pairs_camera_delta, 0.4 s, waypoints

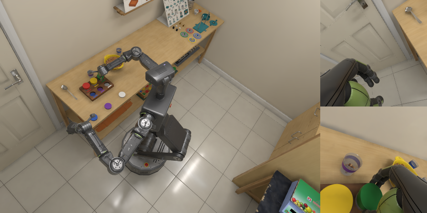R -518 -266 1837, -20 50 85, -25 -86 45, 51, tips 15 13 124, 24 79 125, 6 79 125, -10 43 56, -22 42 51. L -565 169 1438, -17 52 84, 89 45 -10, 26, tips 15 -26 125, 24 -67 126, 6 -67 126, -10 -40 66, -21 -39 60. Base. Camera 1551, 18 -52 -83

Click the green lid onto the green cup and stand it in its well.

R: position x=+3 y=-6 z=-9 rotation rx=+0.5 ry=+0.1 rz=+0.1 grip=+9 thumb thumb_x=+0 thumb_y=-5 thumb_z=+0 index index_x=-1 index_y=+6 index_z=+0 middle middle_x=+0 middle_y=+6 middle_z=+0 ring ring_x=+0 ring_y=+0 ring_z=+0 little little_x=+0 little_y=+0 little_z=+0 | L: position x=+0 y=+0 z=+0 grip=+1 thumb thumb_x=+0 thumb_y=+0 thumb_z=+0 index index_x=+0 index_y=-1 index_z=+0 middle middle_x=+0 middle_y=-1 middle_z=+0 ring ring_x=+0 ring_y=+0 ring_z=+0 little little_x=+0 little_y=+0 little_z=+0 | base forward=+0 left=+0 turn_left=+0.0
